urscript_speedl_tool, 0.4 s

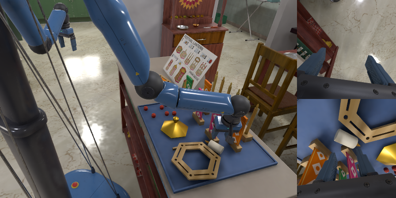R 330 629 633, 2 95 31, -100 1 4, 46. L -501 490 1260, 0 100 0, -87 0 49, 94. Base. Camera 1535, 2 57 82, 100 -3 0

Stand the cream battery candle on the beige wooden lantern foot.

speedl(in_tool([0.012, -0.013, 0.001, -0.18, 0.23, -0.66]), a=5) # right
rq_move(130) # right
speedl(in_tool([0.000, 0.000, 0.000, 0.00, 0.00, 0.00]), a=5) # left
rq_move(0) # left
set_base([0.000, 0.000, 0.000])
